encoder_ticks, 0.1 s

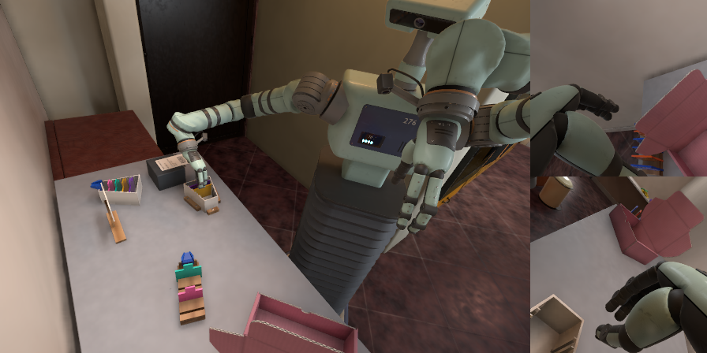R joints -36 50 38 97 136 -96 -52, 194 -528 123, 11 12 -99, 65 74 16, 15, tips 13 24 105, 18 52 105, 3 52 105. L joints 125 31 -84 82 118 -98 108, 483 -62 474, 0 0 -100, -100 0 0, 81, tips 13 10 103, 18 -89 104, 3 -90 105. Torso joints 337. Base. Camera 799 -204 693, -78 -14 -61, -27 95 13
1637,2618,2485,3150,3597,959,1456,15,13,24,105,18,52,105,3,52,105,3465,2404,1096,2982,3394,932,3281,81,13,10,103,18,-89,104,3,-90,105,337,0,0,2048

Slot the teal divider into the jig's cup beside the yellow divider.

1707,2636,2432,3165,3535,1025,1518,13,13,27,104,18,52,105,3,52,105,3465,2402,1096,2980,3394,932,3281,81,13,10,103,18,-89,104,3,-90,105,337,0,0,2048
